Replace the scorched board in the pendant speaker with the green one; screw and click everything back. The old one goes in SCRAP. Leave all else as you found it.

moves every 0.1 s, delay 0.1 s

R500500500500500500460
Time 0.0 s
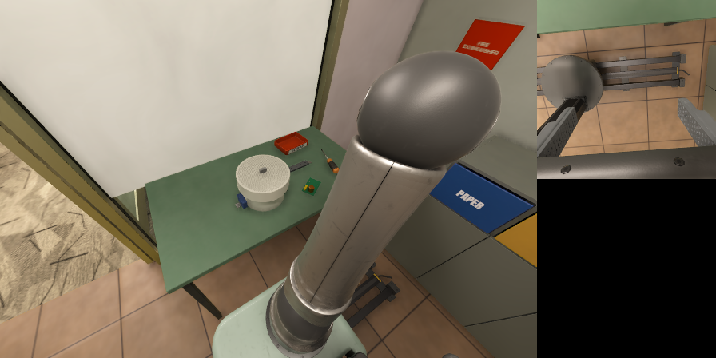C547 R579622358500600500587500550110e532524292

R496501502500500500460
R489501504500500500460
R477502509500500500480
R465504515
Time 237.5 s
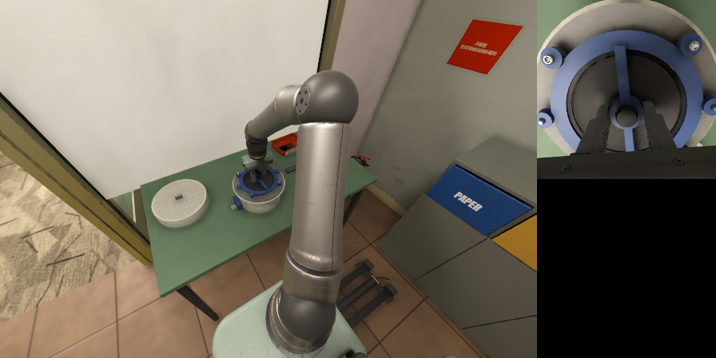C547 R488653393500600500587500549035e522539329

hold
hold
hold
R500494500
R501486500
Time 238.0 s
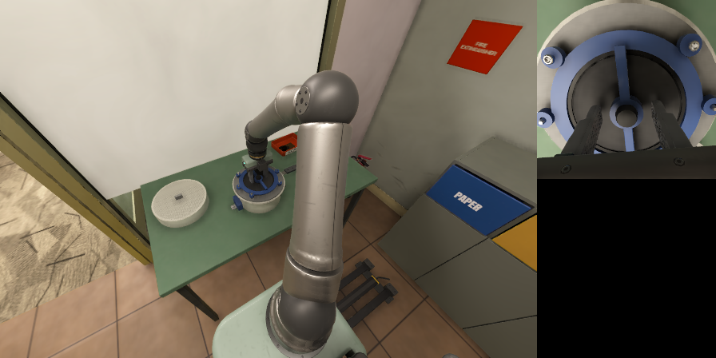C547 R488653393500600500587500549054e522539329

R506478502502501501503
R513473506504503502500
R527479513505504503500
R540491519506505503500
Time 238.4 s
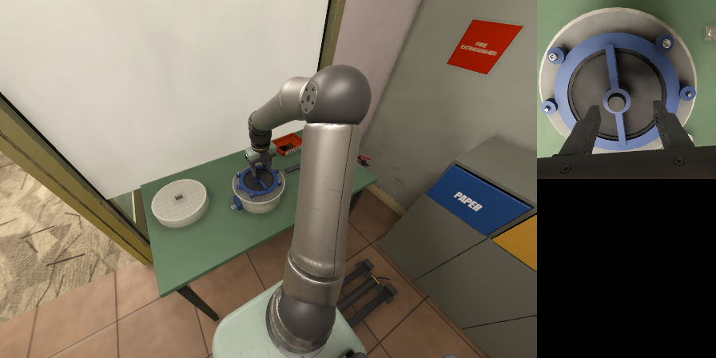C547 R494642396497600505589500546057e525535322

R548499523507505503500
R550502523507504504500
R551504523507504503500e527506502
R551505523507505503500
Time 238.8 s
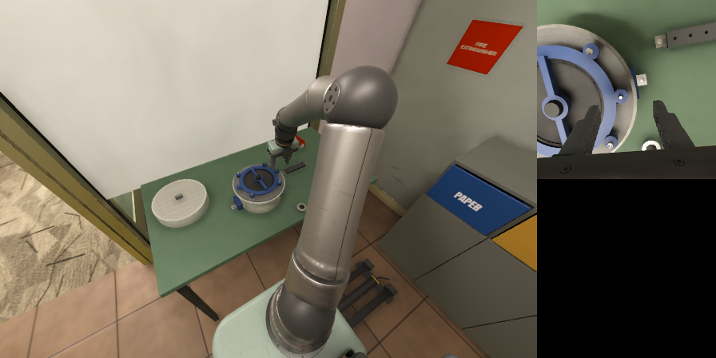C547 R516643406493598516592500540057e535536321

R549509523508505503500
R548514523508505502500
R548518522507505502500
R547521521507504503500
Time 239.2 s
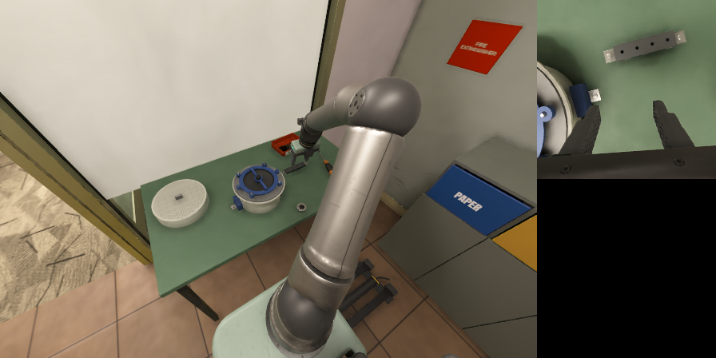C547 R535647414491596526594500534057e543540323

R547522521507504502500
R547521521508505502500
R546521521508505502500
R547521521507504502500
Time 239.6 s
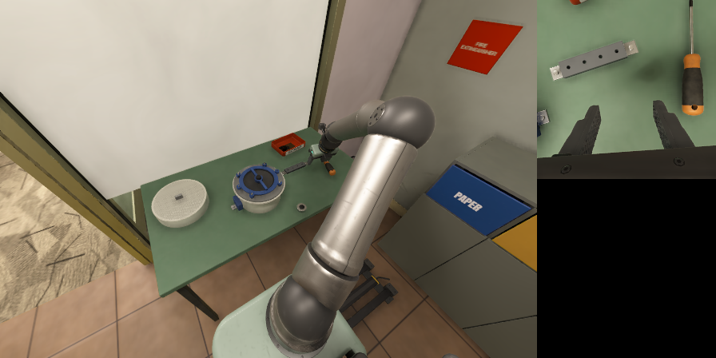C547 R558658425489592538596500526057e559552328

R545520521507504501500
R543519519507504501500
R533515515506504501500
R521510510504503501500
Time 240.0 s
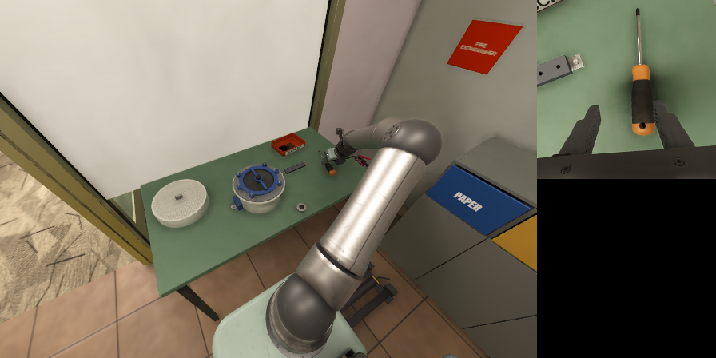C547 R576666433490588547598500521057e571564331

R510504505
hold
hold
hold
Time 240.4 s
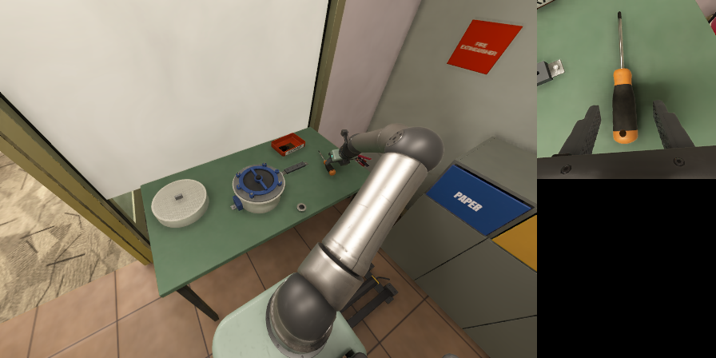C547 R579667434490587549598500520057e573566331

R498507499500501500500
R497514498500502500500
R497520498
R499522499
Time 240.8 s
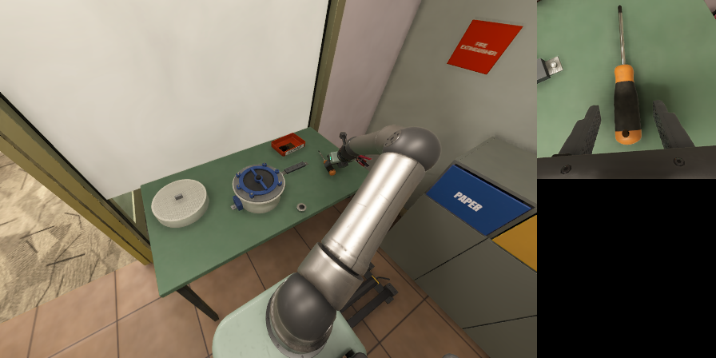C547 R578672433491587549598500518057e573568333

R500522500
R500517500
R500508500
R500502500
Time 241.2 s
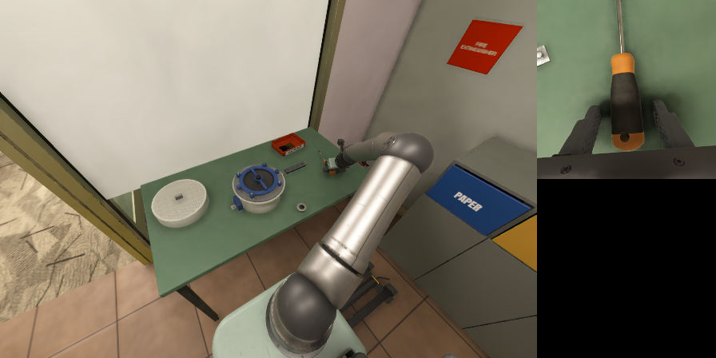C547 R578680433491587549598500518057e574572335

hold
R500500500500500500460
R500500500500500500460
R500500500500500500460
R499500500500500500490
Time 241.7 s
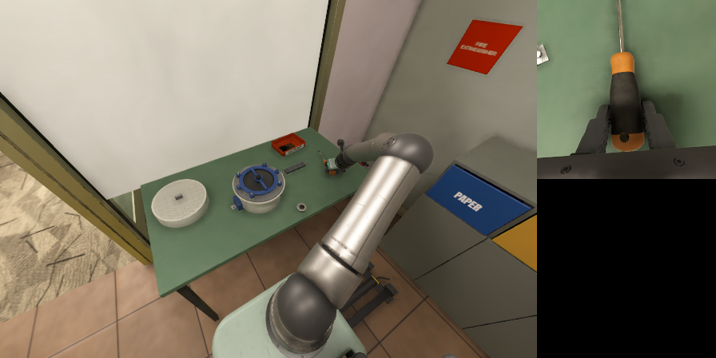C547 R578680433491587549598500518032e574572335

R500500500500500500490
R500500500500500500490
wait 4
R500492500500500500504
R499484500
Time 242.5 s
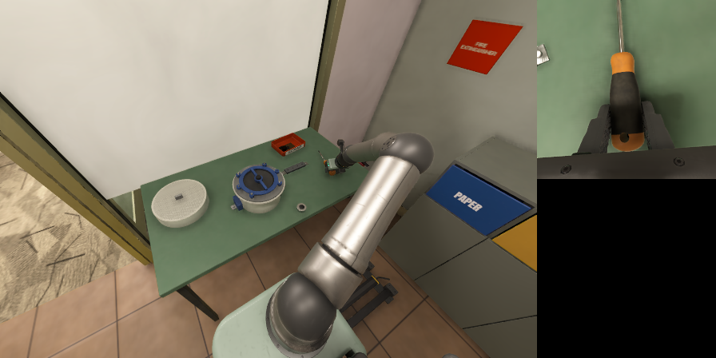C547 R578680433491587549598500518032e574572335

R496476498498498499500
R491472494495495499500e493483493
R484471488490490497500e489482495
R479473483485486495500
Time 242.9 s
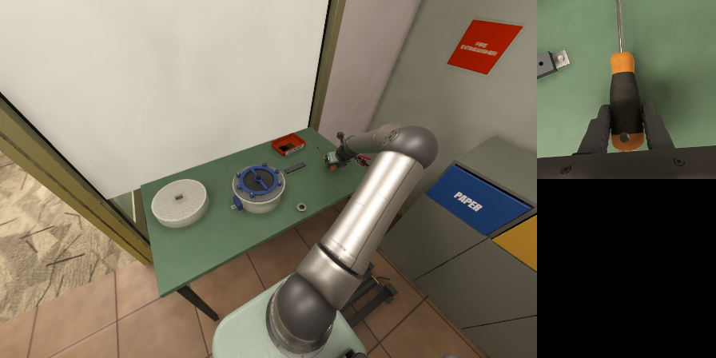C547 R574667430490591541597500526033e570564332

R475474482483484494500
R476474481483484494500
R477473480483483492500
R476473481484483491500
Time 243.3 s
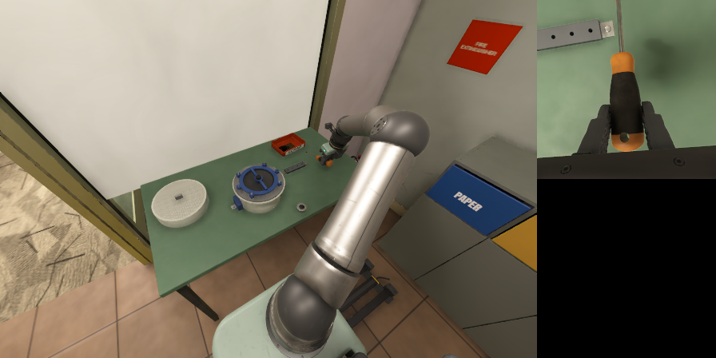C547 R565657423491598518589500546033e563558333

R476473481485483490500
R478472481485484489500
R479471482486484488500
R478472482487483487500
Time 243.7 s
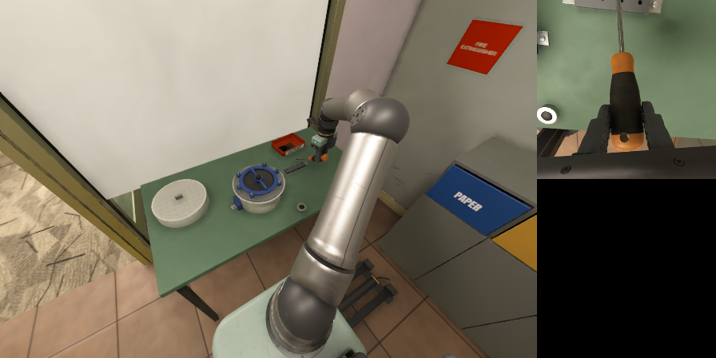C547 R555645415505600494575500566033e551552334

R478472482487483486500
R479471483488484485500
R480471484490484485500
R480471485491484485500
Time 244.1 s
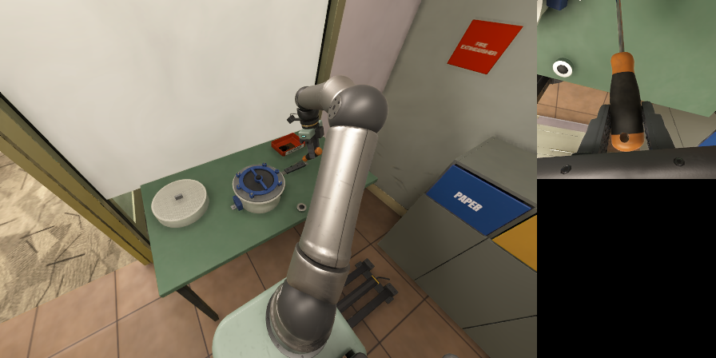C547 R546632407530594481556499583033e539547334

R480471486491484485500
R480472486492484484500e479489492
R480472486494484484500
R481471488495485484500
